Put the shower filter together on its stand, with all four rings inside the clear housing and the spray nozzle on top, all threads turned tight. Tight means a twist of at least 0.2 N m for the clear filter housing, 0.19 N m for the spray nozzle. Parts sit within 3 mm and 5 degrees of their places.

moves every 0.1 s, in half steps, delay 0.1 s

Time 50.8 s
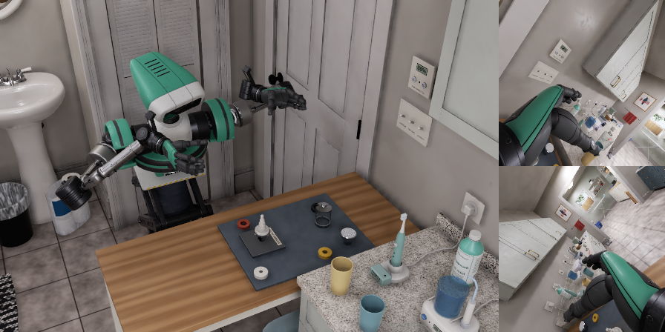C535 R464740610600500498498503400096t515488623i521606624m504606625r487607622l472604602e349789622 L533727662520510403405525483096t515512623i521394624m504394625r487393622l472396602e538771767

hold
R499494502 L499494502
R499484504e503492503 L497484503e497486503
R498472506e504482508 L498474506498500499500e497472507
R498460506498500499500e500470513 L498462506e494456513
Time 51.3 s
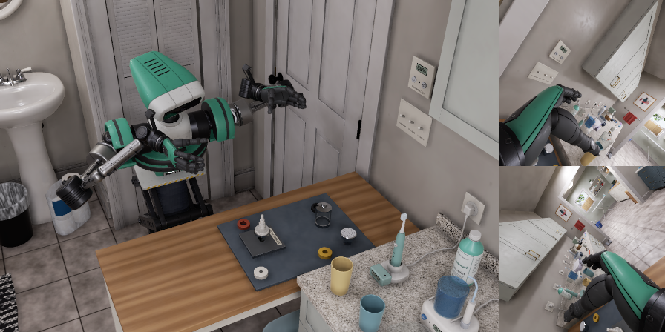C535 R463737610600500499499504400096t515488623i521606624m504606625r487607622l472604602e349787622 L533724662520509403405525482096t515512623i521394624m504394625r487393622l472396602e537768768

R497454503e499462514 L498454506e490442515
R499448502e503456512 L497448503e487430520
R500448500e503454512 L500448500e485428519
R500452500e500456513 L501452498e487434516
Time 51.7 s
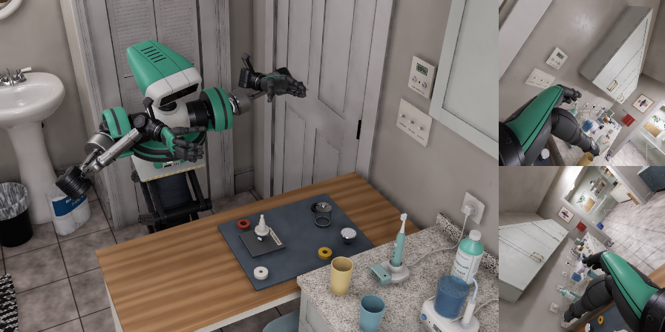C535 R463725611600499499499503400096t515488623i521606624m504606625r487607622l472604602e350777625 L532712663520509402405525482096t515512623i521394624m504394625r487393622l472396602e535753772

R500458497e497458513 L500458500e490442512
R500462500e497460513 L500462500e494448511
R500460500e498460512 L500458500e492444509
R500458500e498460512 L500458500e492444509
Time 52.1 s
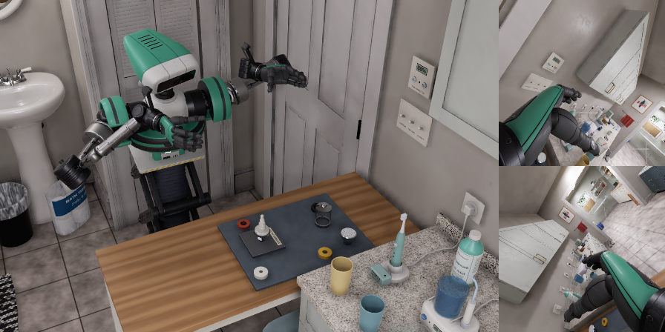C535 R463716611600499499499503400096t515488623i521606624m504606625r487607622l472604602e349768628 L532703663520509402405525482096t515512623i521394624m504394625r487393622l472396602e533741774

R500460500e498460512 L498460499e492446509
R501460498e500460510 L498460499e494446508
R500460497e500460510 L501460498e494448508
R500460497e498460509 L501460498e495450506
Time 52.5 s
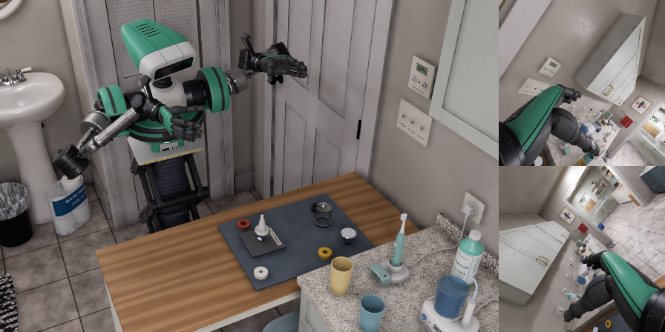C535 R463707610600499499499503400096t515488623i521606624m504606625r487607622l472604602e349759630 L532694663520509402405525483096t515512623i521394624m504394625r487393622l472396602e531729776

R500462500e498462509 L501462498e495452506
R500464500e501464508 L500464500e496454505
R500462497e501462508 L500460500e496452505
R500460497e501460508 L500460497e497452503
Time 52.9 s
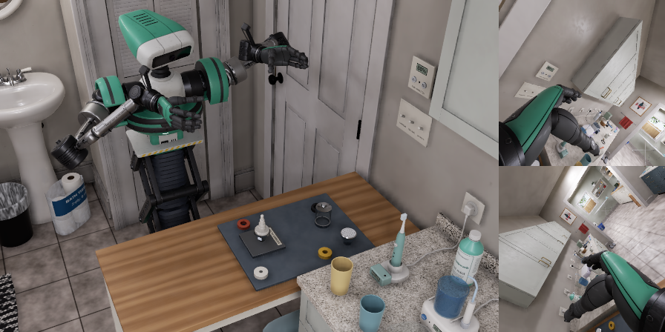C535 R463698610600499499499503400096t515488623i521606624m504606625r487607622l472604602e349751632 L533686663520509403405525482096t515512623i521394624m504394625r487393622l472396602e530718777

R501462498e502462507 L500462497e499454502
R501468498502500501500e501466508 L501466498e499458502
R501476498e498470509 L501474498502500501500e502466501
R501486498e498484506 L501488498e504482498
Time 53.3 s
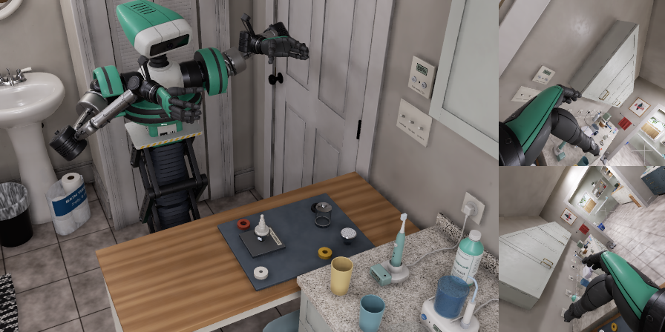C535 R463691610600500499499503400096t515488623i521606624m504606625r487607622l472604602e349743634 L533678662520509403405525483096t515512623i521394624m504394625r487393622l472396602e530709777

Re502498501
hold
hold
hold
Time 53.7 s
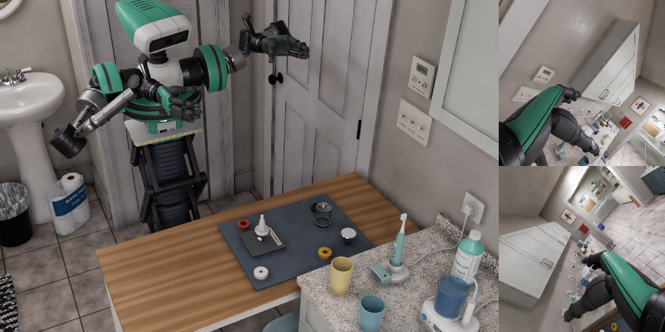C535 R464691610600500498499504400096t515488623i521606624m504606625r487607622l472604602e349743634 L533679662520510403405525483096t515512623i521394624m504394625r487393622l472396602e530709777

hold
R499498502 B500501498
L500498500 B499503489
B498507475
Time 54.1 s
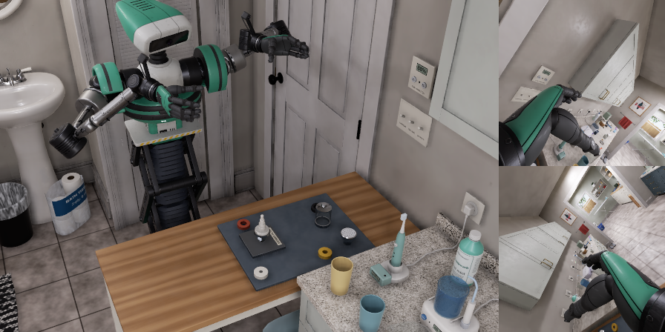C535 R462691609600500497497504400096t515488623i521606624m504606625r487607622l472604602e349743635 L532678661519510402404525484096t515512623i521394624m504394625r487393622l472396602e531708776

B497512460
B496516448
B495518438
B495520432
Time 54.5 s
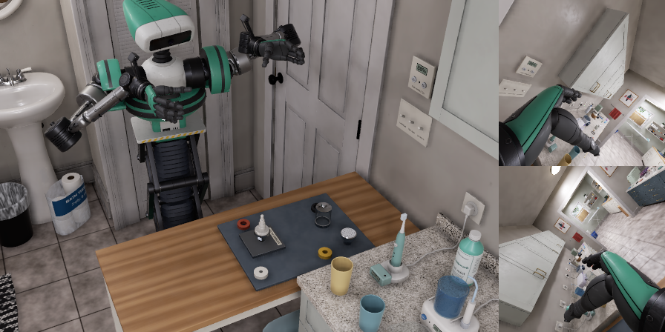C535 R449691607598500482482504402096t515488623i521606624m504606625r487607622l472604602e340743650 L526678648504510401403525498096t515512623i521394624m504394625r487393622l472396602e542708762

B495521429
B496521429
B496520432
B496518440
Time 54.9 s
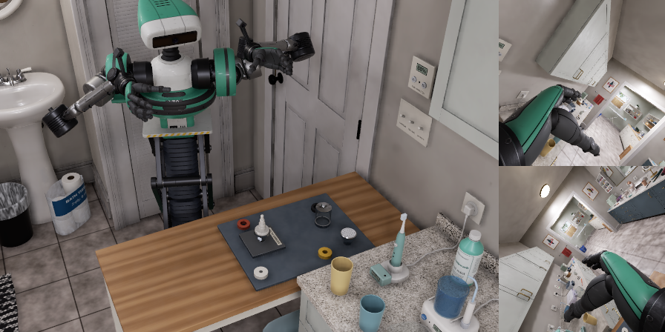C535 R429691608592500462462504408096t515488623i521606624m504606625r487607622l472604602e332743673 L513678631483510402405525519096t515512623i521394624m504394625r487393622l472396602e553708739

B496515450
B497511463
B498507477
B499502491
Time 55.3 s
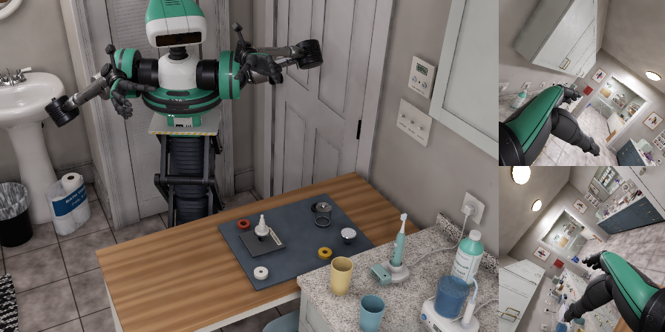C535 R419691611587500451451503413096t515488623i521606624m504606625r487607622l472604602e330743686 L505678624472510405408525530096t515512623i521394624m504394625r487393622l472396602e557708726

hold
hold
hold
hold
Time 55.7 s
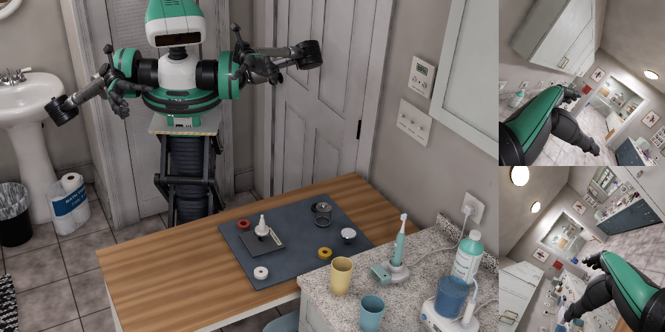C535 R418691610587500451451504413096t515488623i521606624m504606625r487607622l472604602e330743686 L504678623471510405408525530096t515512623i521394624m504394625r487393622l472396602e557708726

hold
Lm500502500
Li498500500m500519499r500511501l500502501
Li496500500m500544485r500542494l502524507
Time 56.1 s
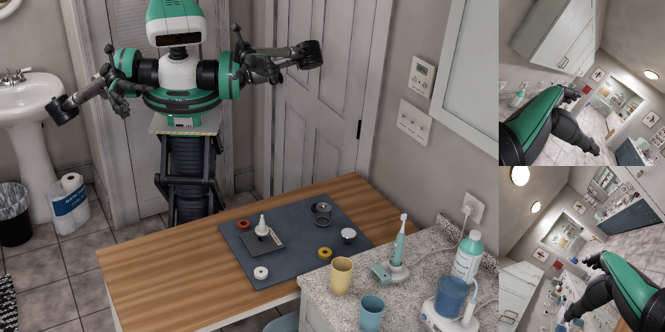C535 R419691611587500451451503413096t515488623i521606624m504606625r487607622l472604602e330743686 L504678623471510405408525530096t515512623i521394624m504395625r487393622l472396602e557708726

Li495500500m502555462r502564467l506554496
Lm502542456r503551448l507561468
Li498500500m502518469r502524456l504538454
Lr501504479l502512463
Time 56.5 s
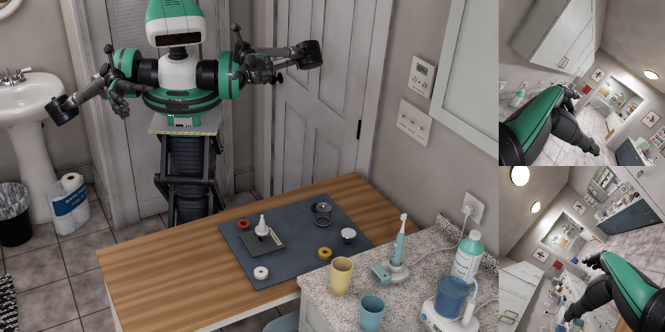C535 R418691611587500451451504413096t515488623i521606624m504606625r487607622l472604602e330743686 L504678623471510405408525530071t515512623i516396624m506456582r490460575l478462577e557708726

Lm500501494l500500483
Lm500500495r500499495l501500494
L500500500
L503506497r500500498
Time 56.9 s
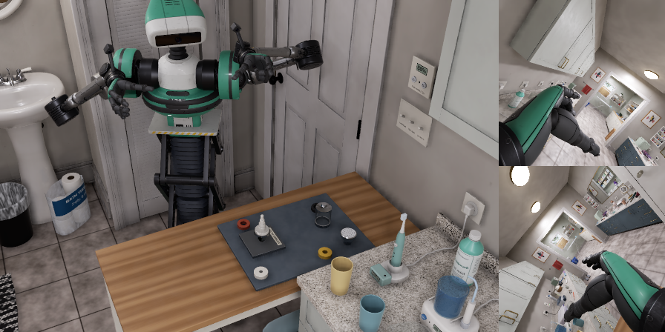C535 R418691611587500451451504413096t515488623i521606624m504606625r487607622l472604602e330743686 L504678623471510405408525530072t515512623i516395624m506456575r490460567l479461560e557708726

L508514491503500500500r500500499
L511526483504502498500e507530488
L518538478505502497500e509546482
L524548473507500498500e512556482
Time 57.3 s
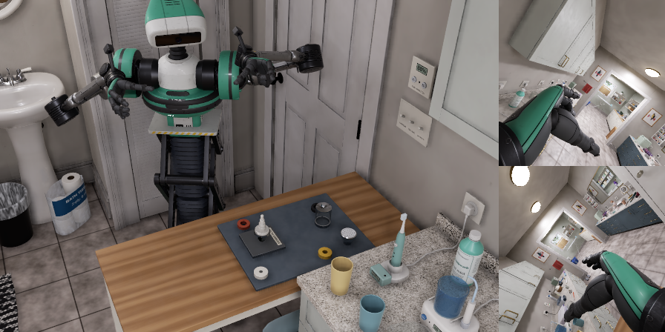C535 R418691611587500451451504413096t515488623i521606624m504606625r487607622l472604602e330743686 L507684620471513405409525532072t515512623i516395624m506456574r490460566l479461559e559714724

L529560470510500498500e509564482
L533574468511500496500
L539586470511498496500
L547600474512494494500e502598501
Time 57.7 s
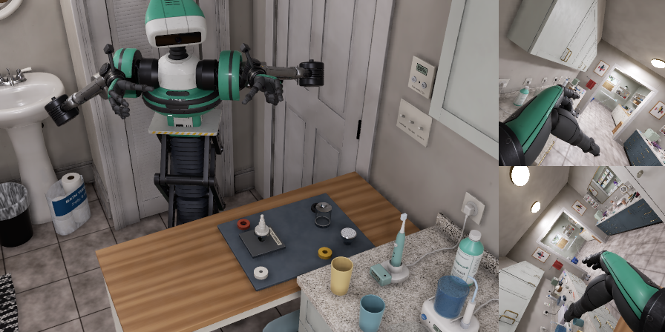C535 R418691611587500451451504413096t515488623i521606624m504606625r487607622l472604602e330743686 L514700613472521406409525533072t515512623i516395624m506456574r490460566l479461559e560731721

L552614477515492494500e496600512
L558628485519490492500e487604523
L562638496520488491500e478608534
L565648509522486489500e470608550
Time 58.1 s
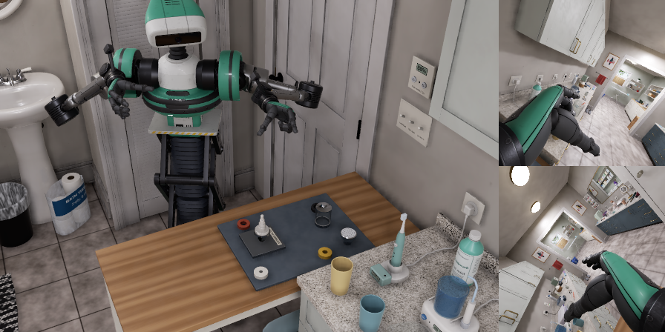C535 R418691610587500451451504413096t515488623i521606624m504606625r487607622l472604602e330743686 L527728610480535408408526530072t515512623i516395624m506456574r490460566l479461559e557754725

L565656524524484489500e461600561
L567656538528480491500e455588569
L569654555528478494500e446578577
L569646568527476498500e438568581
